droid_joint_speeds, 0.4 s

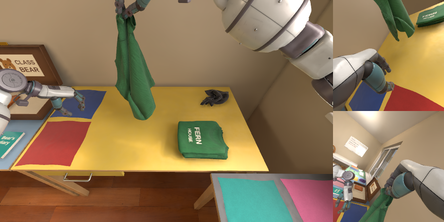R joints 106 34 -63 102 99 -32 -11, 730 137 1312, 22 66 -71, 22 68 70, 0, tips 19 48 154, 29 65 155, 6 65 154. L joints 42 58 -8 98 81 -74 -34, 672 461 908, 0 0 -100, -70 71 0, 36, tips 22 -30 153, 30 -86 155, 6 -86 154. Torso joints 465. Base. Head 0 48. Camera 203 0 1423, 67 0 -74, 0 -100 0

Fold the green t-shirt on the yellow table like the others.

[-0.01, 0.00, 0.01, 0.00, 0.01, 0.01, 0.00, 1.00, 0.000, 0.000, 0.000, 0.000, 0.000, 0.000, 0.000, 0.000, 0.000, 0.00, 0.00, 0.00, 0.00, 0.00, 0.00, 0.00, 0.70, 0.000, 0.000, 0.000, 0.000, 0.000, 0.000, 0.000, 0.000, 0.000, 0.000, 0.000, 0.000, 0.000, 0.00, 0.00]
